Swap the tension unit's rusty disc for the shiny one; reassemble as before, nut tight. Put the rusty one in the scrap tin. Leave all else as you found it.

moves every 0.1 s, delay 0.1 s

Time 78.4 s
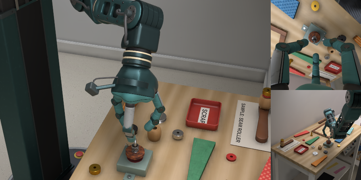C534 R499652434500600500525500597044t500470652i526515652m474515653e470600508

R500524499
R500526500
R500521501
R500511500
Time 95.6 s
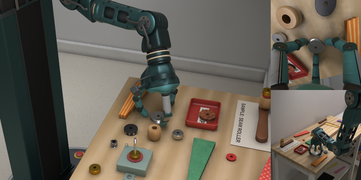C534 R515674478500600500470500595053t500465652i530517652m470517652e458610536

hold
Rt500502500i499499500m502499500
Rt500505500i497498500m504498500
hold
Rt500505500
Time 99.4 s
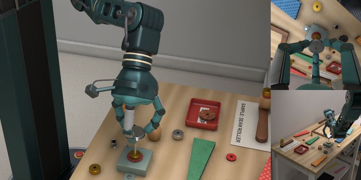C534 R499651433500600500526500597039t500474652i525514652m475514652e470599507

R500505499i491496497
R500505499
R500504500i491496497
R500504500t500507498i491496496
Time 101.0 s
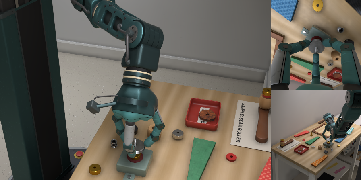C534 R499662433500600500526500597039t500474652i525514651m475514652e470599506

R500509500500500500500i491496497
R500503500i491496497
Ri491496497
R500500500i491496497
Rt500505498i493497498m507496498
Rt500502499i498499499m502499499
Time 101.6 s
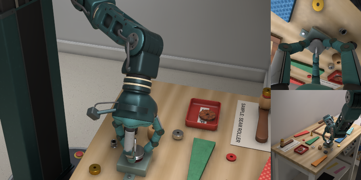C534 R499665433500600500526500597039t500474652i525514652m475514652e470599506

Rt500499500i501500500m499500500
Rt500499500i501501500m499501500
Rt500498500i501501500m499501500
Rt500497500i502501500m498501500
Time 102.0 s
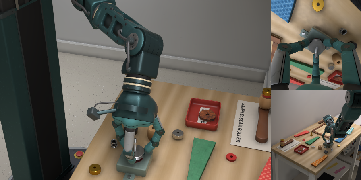C534 R499665433500600500526500597043t500472653i526515652m474515652e470599506

Rt500496500i503502500m497502500
Rt500495500
Ri501501500m499501500
hold
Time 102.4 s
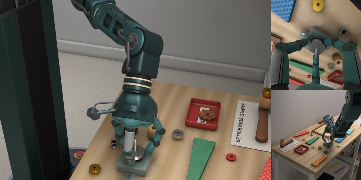C534 R499665433500600500526500597050t500467653i529517652m471517652e470599506

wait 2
R500498500i500500501
R500488500
R500477500
R500470500
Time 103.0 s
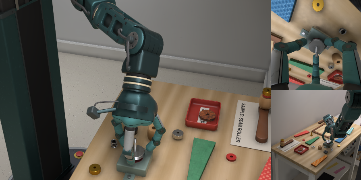C534 R499664433500600500526500597051t500466653i529517653m471517652e470599506

R500470501
R499476502
R497483504
R495489507
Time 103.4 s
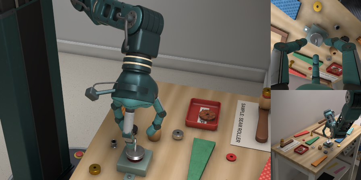C534 R499652433500600499526501597051t500466653i529517653m471517652e470599507

R492493511500499500500
R487497517
R482501523501498500500
R479506527501498500500
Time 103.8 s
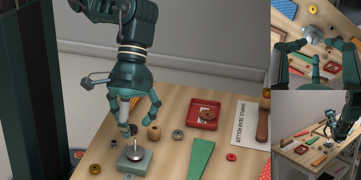C534 R496649437500600499525500597051t500466653i529517653m471517652e467602511

R478513529500498500500
R482525523
R489534514500499501500
R495534506
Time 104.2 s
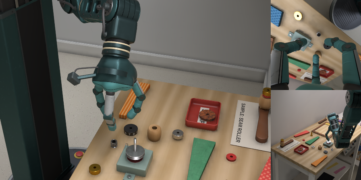C534 R488654448500600499522500597051t500466653i529517653m471517652e460608522

R499528502
R501516499
hold
R500499500
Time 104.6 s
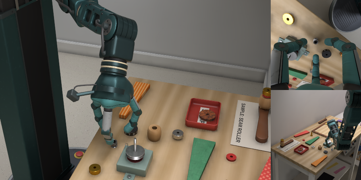C534 R486666449499600500522500598051t500466653i529517653m471517652e458608524

hold
R500501500t500503500i497498500m502499500
R500509500500500499500t500509500i492495500m507496500
R500516500t500504500i498499499m502499500
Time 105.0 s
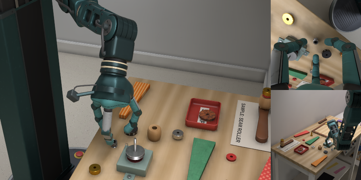C534 R486665450499600500522500598051t500466653i529517653m471517652e458608524

R499520501t500505498i494496497m506496498
R500518500t500502500i497498500m502499500
R500512500t500504501m503498501
Rt500503501i498499501m502499501
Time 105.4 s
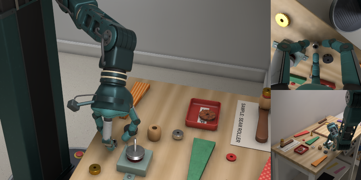C534 R486673450500600500522500598036t500474652i522513651m477513651e458608524

Rt500503500i498499500m504498500
Rt500504498i495497498m504498498
Rt500503500i498499500m502499500
Rt500504500i497498500m504498500
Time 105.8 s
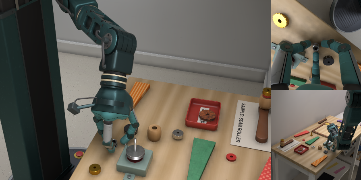C534 R486674449500600500522500598029t500478652i520511652m480512652e458608524

Rt500503501i498499501
Rt500505500i497498500m504498500
Rt500505500i496498500m504498500
Rt500505500i496498500m504498500
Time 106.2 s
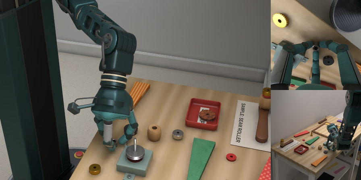C534 R486674450500600500522500598021t500482653i517510652m483510652e458608524

Rt500505500i496498500m504498500
Rt500505500i496498500m504498500
Rt500502499i497499499m502499499
Rt500504497i493496496m506496496
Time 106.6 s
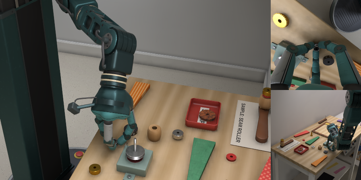C534 R486674449500600500522500598013t500487653i514508653m486508653e458608524

Rt500508495i489494493m510494493
Rm511494494
R500498500
R500488500
